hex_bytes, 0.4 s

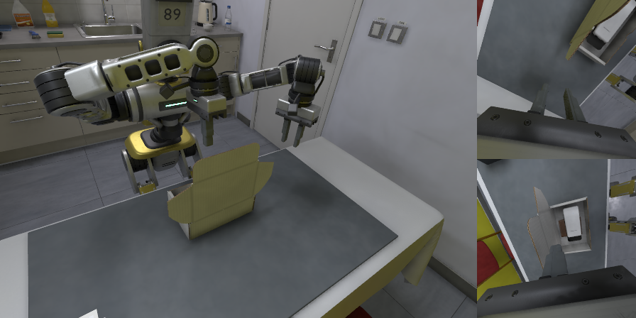R -48 351 547, 8 99 -10, -56 13 82, 0. L 190 401 660, 0 100 0, -79 0 61, 30. Base. Camera 1412, 5 59 80, 100 -8 0

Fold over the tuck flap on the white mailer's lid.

8235E986481080D801FF0800800800800800800BA3800800800
